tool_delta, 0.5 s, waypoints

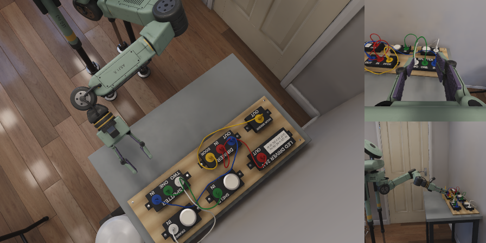R -131 828 102, 61 41 -67, -74 0 -67, 51. Base. Camera 1011, 0 96 26, 100 0 0

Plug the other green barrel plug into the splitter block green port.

R503500495500500500509 B500500500
